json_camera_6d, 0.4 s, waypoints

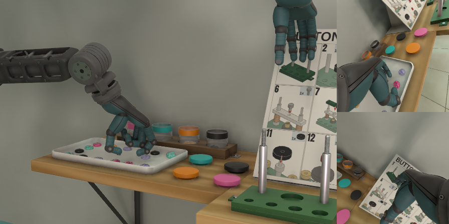R 228 -105 954, 0 98 17, 49 -15 86, 96, tips 15 -12 123, 21 106 124, 4 106 125, -13 107 122. L -88 99 1109, -13 99 11, -90 -7 -43, 20, tips 17 -22 106, 17 -71 108, 6 -43 74, -10 -40 66. Camera 312, 0 -98 -17
{"right": {"position": [0.228, -0.105, 0.954], "rotation": [-0.871, -0.086, 0.484, 0.491, -0.150, 0.858], "gripper": 0.096, "thumb": [0.015, -0.012, 0.123], "index": [0.021, 0.106, 0.124], "middle": [0.004, 0.106, 0.125], "ring": [-0.013, 0.107, 0.122]}, "left": {"position": [-0.088, 0.099, 1.109], "rotation": [0.417, 0.149, -0.897, -0.900, -0.069, -0.430], "gripper": 0.020, "thumb": [0.017, -0.022, 0.106], "index": [0.017, -0.071, 0.108], "middle": [0.006, -0.043, 0.074], "ring": [-0.010, -0.040, 0.066]}}

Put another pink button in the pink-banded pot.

{"right": {"position": [0.228, -0.105, 0.954], "rotation": [-0.871, -0.086, 0.483, 0.491, -0.150, 0.858], "gripper": 0.096, "thumb": [0.015, -0.012, 0.123], "index": [0.021, 0.106, 0.124], "middle": [0.004, 0.106, 0.125], "ring": [-0.013, 0.107, 0.122]}, "left": {"position": [-0.073, 0.116, 1.117], "rotation": [0.368, 0.153, -0.917, -0.925, -0.042, -0.379], "gripper": 0.020, "thumb": [0.017, -0.022, 0.106], "index": [0.017, -0.071, 0.108], "middle": [0.006, -0.043, 0.074], "ring": [-0.010, -0.040, 0.066]}}
